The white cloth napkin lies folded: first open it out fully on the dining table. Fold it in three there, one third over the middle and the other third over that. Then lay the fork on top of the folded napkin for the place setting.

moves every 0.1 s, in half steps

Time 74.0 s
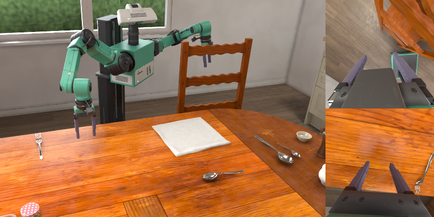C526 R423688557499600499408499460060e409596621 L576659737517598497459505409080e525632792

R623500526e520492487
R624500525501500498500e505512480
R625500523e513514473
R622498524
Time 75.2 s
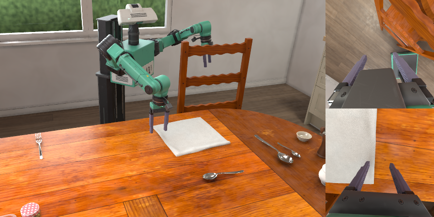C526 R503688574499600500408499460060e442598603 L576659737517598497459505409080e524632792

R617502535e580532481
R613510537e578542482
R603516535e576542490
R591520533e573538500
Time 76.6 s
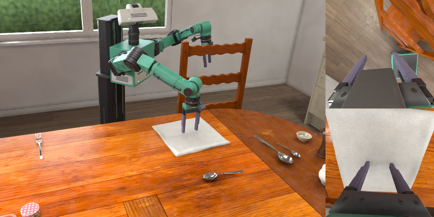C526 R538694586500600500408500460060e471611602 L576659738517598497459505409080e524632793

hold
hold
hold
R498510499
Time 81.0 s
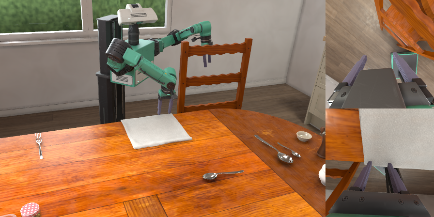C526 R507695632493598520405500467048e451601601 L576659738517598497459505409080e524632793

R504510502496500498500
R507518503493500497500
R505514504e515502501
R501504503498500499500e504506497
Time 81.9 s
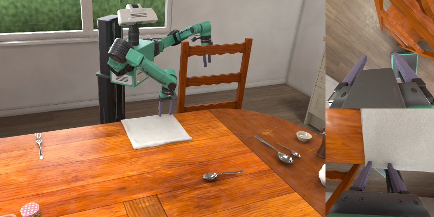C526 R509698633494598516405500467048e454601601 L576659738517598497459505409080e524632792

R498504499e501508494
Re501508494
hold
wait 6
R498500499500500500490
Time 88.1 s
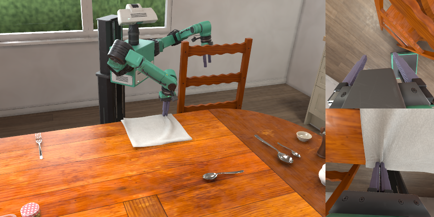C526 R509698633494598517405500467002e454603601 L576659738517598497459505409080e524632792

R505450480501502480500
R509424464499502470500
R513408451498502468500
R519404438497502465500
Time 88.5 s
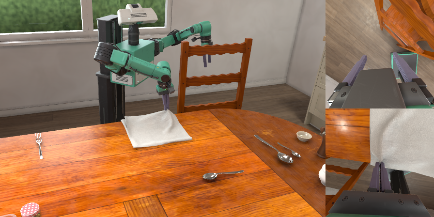C526 R511683626514598516407519469002e435606599 L576659738517598497459505409080e524632793

R523408429495504464500
R528416420492504465500e445566489
R529426412492504467500e465564490
R532440402490504466500e477556493
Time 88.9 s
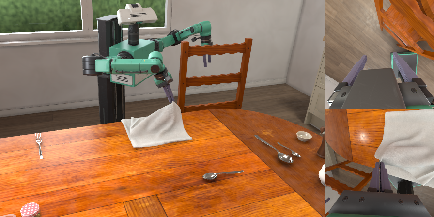C526 R517665609540591512414542470002e422620596 L576659738517598497459505409080e524632792

R533452396487504467500
R535462390485506471500
R536470389486506473500
R538482385485506477500e526552484
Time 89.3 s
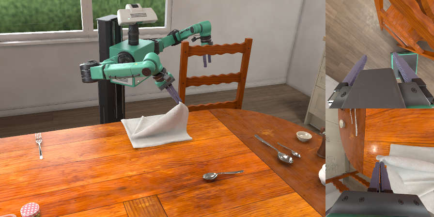C526 R525656586560580503425557468002e421627595 L576659738517598497459505409080e524632792

R539496383483506481500e547592476
R536516384482508487500e558592481
R536530389480510490500e558570490
R536540393479510497500e558550495
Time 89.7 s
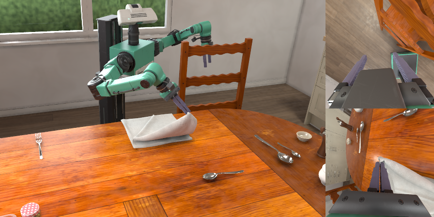C526 R534659562568573491430561464002e432645592 L576659737517598497459505409080e524632792

R534548394479510501500
R530558401479510506500
R527566408480510510500
R524568418481510515500
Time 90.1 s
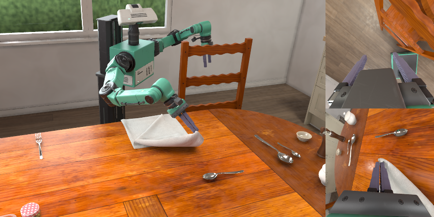C526 R541671541564573478425553460002e446651592 L576659737517598497459505409080e524632792

R522570428482510518500
R516568439483510521500
R512562448484510523500
R508556457486510524500
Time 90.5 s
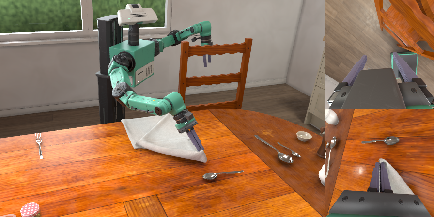C526 R546686528551579466416537459002e460650593 L576659737517598497459505409080e524632792

R507550463489510523500
R503544470490510522500
R502536479490508520500
R496520489
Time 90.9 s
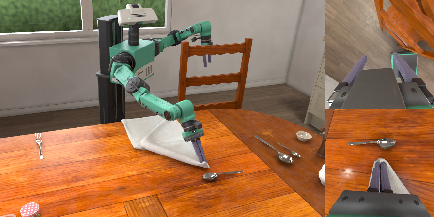C526 R548695521536583458410520462002e476642599 L576659737517598497459505409080e524632793

R496508500497502505500
hold
R495500502
hold
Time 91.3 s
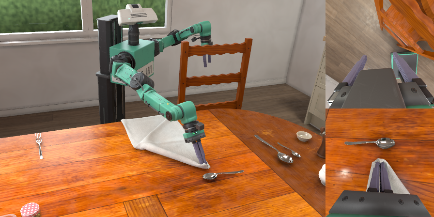C526 R548696521534583457409518463002e479640600 L576659738517598497459505409080e524632793

hold
hold
R496498503500500500524
hold
R496498503
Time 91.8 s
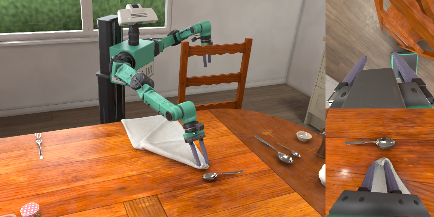C526 R548696521534584457409518463026e479640600 L576659738517598497459505409080e524632793

hold
R497498501498500499500
R507496490492500494500
R518496477484500488500
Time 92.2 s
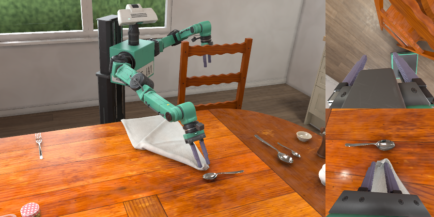C526 R550696519536581453409519462026e478640600 L576659738517598497459505409080e524632793

R523494471479500483500
R522490473477500482500
R517476479481500484500
R509462486484500488500
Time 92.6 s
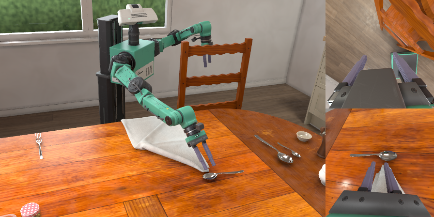C526 R554692513545568443412524459026e476645599 L576659737517598497459505409080e524632793

R498446508491500491500
R487440536499500497500
R477452566514502507500
R466472592531508518500e473482487
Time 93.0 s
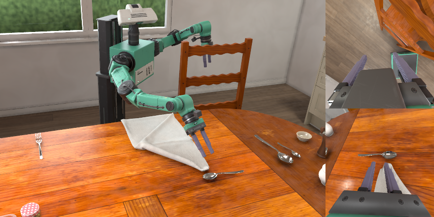C526 R551682523543571445411524461026e465648594 L576659737517598497459505409080e524632793

R460486610546512525500
R457492615555514529500
R457494617558516532500
R456494619555520533500
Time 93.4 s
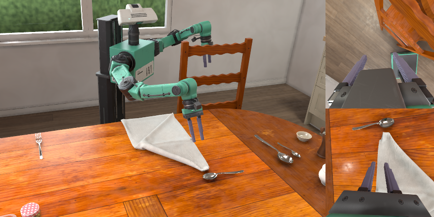C526 R543681547521594473403516480026e466643594 L576659737517598497459505409080e524632792

R457494621550522531500
R458496624544522528500
R458496624532520522500
R458496622518520513500e469512490
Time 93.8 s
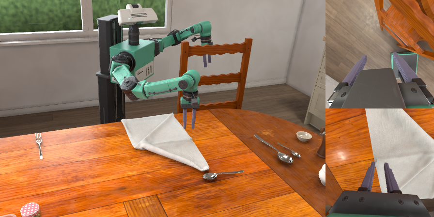C526 R534681573502600496400502498026e468643595 L576659738517598497459505409080e524632793

R460498623511522505500e452500484
R462502624507522503500e458492486
R465508623505522503500e469496491
R468510620504522502500e482500496
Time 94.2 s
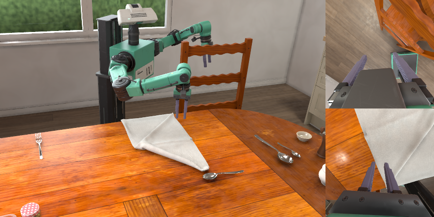C526 R526682599500600498401501514026e458643592 L576659738517598497459505409080e524632793

R468512616504520500500e492498498
R468514611504516500500
R469518605504512502500
R471522597502508501500
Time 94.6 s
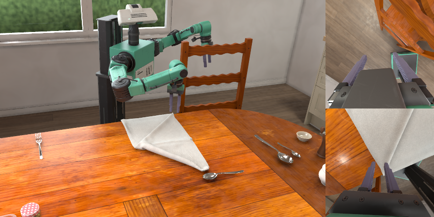C526 R520686622500600499403501525026e457644592 L576659738517598497459505409080e524632792

R475526579
R482528556
R488522534
hold
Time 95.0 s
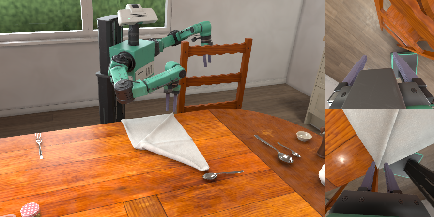C526 R516691633500600499403500525026e459647592 L576659738517598497459505409080e524632792

hold
hold
hold
R504514506502492501510
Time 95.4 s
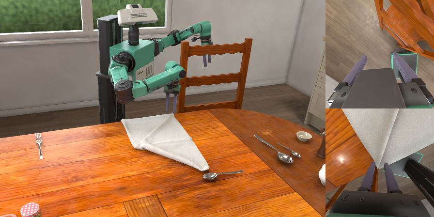C526 R516692633500600500403500525026e459647593 L576659738517598497459505409080e524632792

R508528511500486500500
R506532510500490500500
R500526504
R497514501
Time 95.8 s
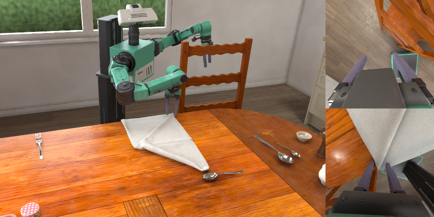C526 R518698635499600500402499519036e460650593 L576659738517598497459505409080e524632792

hold
R498500499
hold
hold
R498498499
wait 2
R497498501500498500464
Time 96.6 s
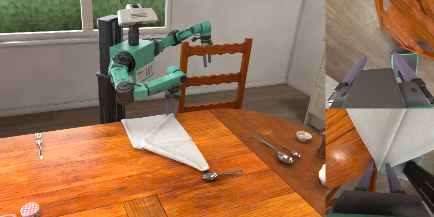C526 R518698634500600500402500519036e460650593 L576659738517598497459505409080e524632792

hold
hold
hold
hold
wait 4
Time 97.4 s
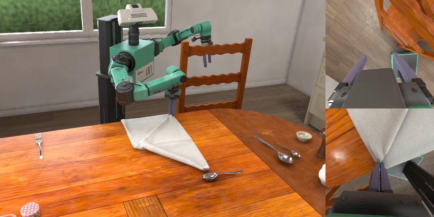C526 R517698634500600500402500518002e460650593 L576659738517598497459505409080e524632792

R501482485
R503460466
R507442445
R511434427
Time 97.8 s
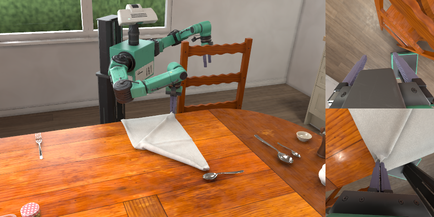C526 R519689626500600500402500518002e458647592 L576659738517598497459505409080e524632792

R516438412
R520448403498498499500
R525454399498492499500e499474497
R528460396498490499500e507468499
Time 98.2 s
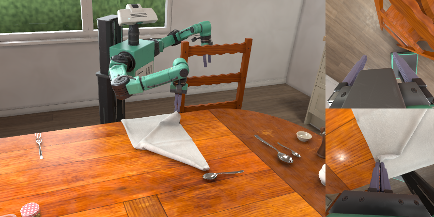C526 R524678604499600501401499515002e457641591 L576659738517598497459505409080e524632792

R529464394498488499500
R528468391496486498500
R526474388496486498500
R523482384496486498500
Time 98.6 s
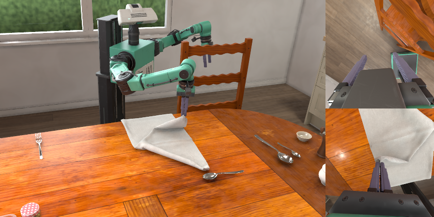C526 R530671581500600501400500505002e462636592 L576659738517598497459505409080e524632793

R518490382495486497500
R511496381493488497500
R506508383486488491500
R503516384478488485500
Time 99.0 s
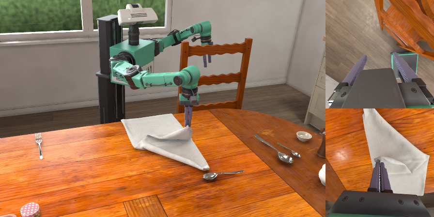C526 R532672555504600497400504496002e471630596 L576659738517598497459505409080e524632793

R500524382471490482500
R497526383467492482500
R492528385465492481500
R484528387466494483500
